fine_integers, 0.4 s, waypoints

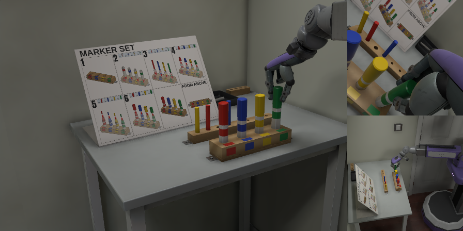R 675 -128 133, 0 0 -100, 98 17 0, 16, tips 15 30 122, 24 60 122, 5 61 122, -8 28 65, -17 31 56. Base. Camera -82 510 425, 87 -37 -33, -41 -91 -5
67548,-12788,13287,-20174,-24070,-25,1605,1457,2970,12152,2407,6048,12249,516,6103,12248,-804,2830,6453,-1669,3073,5620,0,0,0

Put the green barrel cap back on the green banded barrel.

67523,-12869,12315,-20173,-24069,-18,132,1784,5759,10954,2158,4760,11850,513,4812,11651,-828,2842,6281,-1602,3074,5706,25,3,0
